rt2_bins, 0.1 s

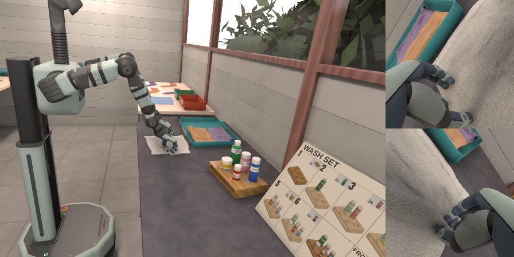R 565 -132 12, 1 1 -100, 100 5 1, 5, tips 13 31 101, 15 46 101, 4 52 102, -11 56 102. L 567 60 14, 0 0 -100, -100 9 0, 49, tips 12 -10 105, 18 -70 105, 3 -73 105, -11 -46 103. Base. Camera 367 -1287 578, 25 91 -34, 97 -24 8

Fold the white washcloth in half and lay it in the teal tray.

0 128 128 128 128 128 128 255 128 130 127 128 127 127 128 127 128 128 126 128 128 128 128 128 128 128 255 129 117 122 128 135 126 128 132 127 128 128 128 128 128 128
